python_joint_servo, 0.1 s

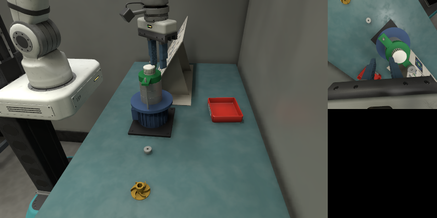R joints 7 11 121 -1 48 -58, 470 -48 248, 0 -1 -100, -79 61 0, 31. Torso joints 496. Base. Camera 581 -628 491, -14 81 -57, 99 15 -3
arm.servo_j([0.114, 0.189, 2.117, -0.009, 0.834, -1.017])
arm.gripper.move(0.031)
torso.move(0.496)
base.move(0.000, 0.000, 0.000)

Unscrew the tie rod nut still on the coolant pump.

arm.servo_j([-0.019, 0.146, 2.178, -0.001, 0.811, -0.719])
